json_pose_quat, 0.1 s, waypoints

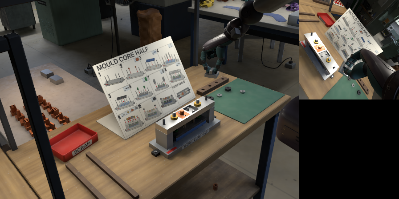R 571 -19 227, 0 0 -100, 80 60 0, 8, tips 15 35 124, 23 59 125, 6 58 126, -10 43 56, -22 42 51. Base. Camera -211 664 702, 76 -41 -50, -50 -87 -6
{"arm": {"position": [0.571, -0.019, 0.227], "rotation": [0.001, 0.449, 0.894, -0.002], "gripper": 0.008, "thumb": [0.015, 0.035, 0.124], "index": [0.023, 0.059, 0.125], "middle": [0.006, 0.058, 0.126], "ring": [-0.010, 0.043, 0.056], "little": [-0.022, 0.042, 0.051]}, "base": [0.000, 0.000, 0.000]}

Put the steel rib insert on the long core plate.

{"arm": {"position": [0.554, 0.039, 0.225], "rotation": [0.002, 0.546, 0.838, 0.003], "gripper": 0.000, "thumb": [0.016, 0.047, 0.121], "index": [0.022, 0.054, 0.123], "middle": [0.006, 0.051, 0.123], "little": [-0.021, 0.042, 0.051]}, "base": [0.000, -0.001, 0.000]}
